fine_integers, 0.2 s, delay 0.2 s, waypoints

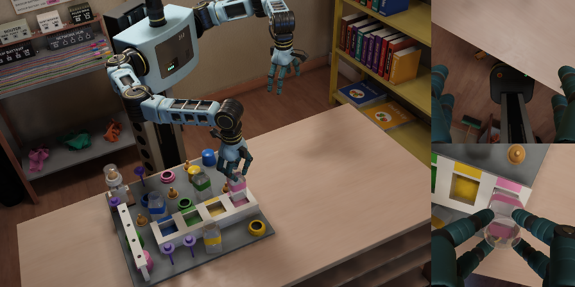R 606 -317 178, -2 0 -100, 18 98 0, 17, tips 19 -17 130, 19 17 130, -19 18 130, -19 -17 130. L 540 91 253, 0 0 -100, 0 -100 0, 112, tips 19 66 131, 19 -66 131, -19 -66 131, -19 66 131. Base. Camera 1221 -1055 1107, -52 56 -64, 79 60 -11
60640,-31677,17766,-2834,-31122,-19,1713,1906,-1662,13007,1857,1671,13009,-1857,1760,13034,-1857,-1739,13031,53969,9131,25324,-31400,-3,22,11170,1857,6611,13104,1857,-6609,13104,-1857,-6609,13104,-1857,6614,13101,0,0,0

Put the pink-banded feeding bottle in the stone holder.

61058,-31923,17567,-3117,-31221,156,232,1827,-624,12659,1857,-71,12259,-1857,-138,12239,-1857,100,12257,53936,9157,25329,-31410,-5,13,11170,1857,6611,13104,1857,-6608,13104,-1857,-6609,13104,-1857,6614,13101,-22,-38,3
